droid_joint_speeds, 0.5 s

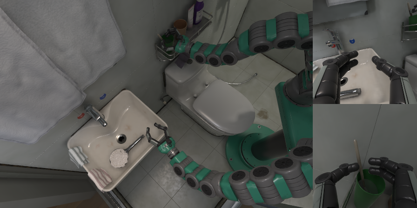R joints 10 11 -5 29 -148 19 -114, 808 -443 1061, 85 -52 -7, -48 -83 29, 18, tips 0 -20 130, 12 15 130, -12 15 130. L joints -27 20 32 18 83 21 -72, 856 33 930, 66 -75 0, -73 -64 -24, 32, tips 0 25 145, 12 -24 147, -12 -24 147. Camera 741 279 1870, 10 -37 -92, -99 -5 -9

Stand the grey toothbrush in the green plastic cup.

[-0.13, -0.16, -0.02, 0.05, 0.35, -0.20, -0.13, 0.48, 0.000, -0.032, 0.020, 0.000, 0.037, 0.025, 0.000, 0.039, 0.025, 0.00, 0.00, 0.00, 0.00, 0.00, 0.00, 0.00, 0.75, 0.000, 0.000, 0.000, 0.000, 0.000, 0.000, 0.000, 0.000, 0.000]
